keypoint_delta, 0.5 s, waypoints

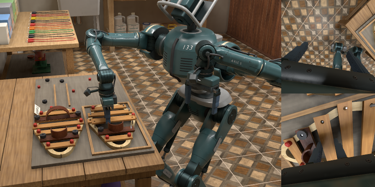R -148 784 1472, 1 100 0, -22 1 98, 33. L 222 581 1200, 0 100 0, -69 0 72, 110. Base. Camera 855, 0 41 91, 100 0 0

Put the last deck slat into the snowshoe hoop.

R500508500494501531508501467 L500500500 B500500500
